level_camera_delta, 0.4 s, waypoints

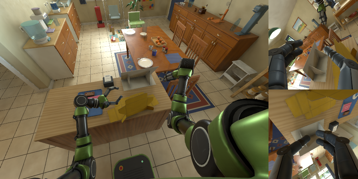R 269 623 581, -50 83 26, -86 -45 -23, 12, tips 0 -16 146, 12 14 147, -12 14 147. L -110 574 413, 79 0 61, 38 79 -49, 50, tips 0 34 145, 12 -33 147, -12 -33 146. Base. Head -14 52. Camera 1824, 0 79 61, 100 0 0

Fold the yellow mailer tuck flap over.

R500500500500500500501t500500500i500499500m500500500 L528518512536517539501t500500500i500500500m500500500 B500500500 E500501
